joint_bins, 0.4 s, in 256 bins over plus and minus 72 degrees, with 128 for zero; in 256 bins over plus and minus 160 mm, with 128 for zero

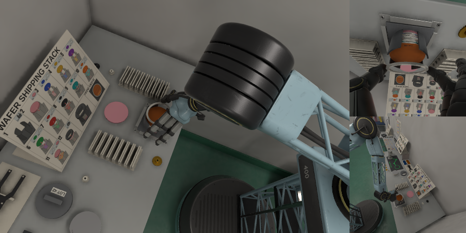R joints 4 63 -36 129 -41 -55 -54, 569 -305 108, 55 -10 -83, 17 99 0, 95, tips 0 -62 176, 30 114 165, 0 57 178, -30 114 166. Torso joints 747. Camera 640 159 1008, -13 -45 -88, -98 -9 19

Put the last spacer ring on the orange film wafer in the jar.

127 128 128 128 129 128 128 135 128 128 128 128 128 128 128 128 128 128 128 128 128
